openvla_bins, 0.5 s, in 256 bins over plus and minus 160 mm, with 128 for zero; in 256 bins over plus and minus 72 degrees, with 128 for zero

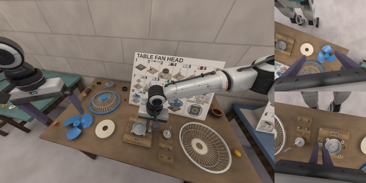R 73 204 515, 1 73 68, -98 -14 16, 15. L -311 99 388, 0 73 68, -96 19 -21, 128. Base. Camera 566, 0 -73 -68

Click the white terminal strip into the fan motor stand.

129 137 135 128 129 129 0 128 128 128 128 128 128 255 128 128 128
